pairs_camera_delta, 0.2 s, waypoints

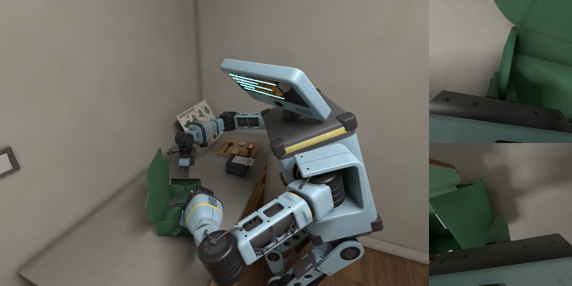R -140 179 1182, 3 94 33, 6 -33 94, 0. L -156 355 932, -52 76 39, 3 -44 90, 9. Base. Camera 754, -2 -90 -44

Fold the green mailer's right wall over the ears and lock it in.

R: position x=-3 y=-3 z=-28 rotation rx=+1.8 ry=-0.9 rz=+1.7 grip=+24 | L: position x=-1 y=+10 z=+4 rotation rx=-0.2 ry=-1.1 rz=+1.2 grip=-9 | base forward=+0 left=+0 turn_left=+0.0
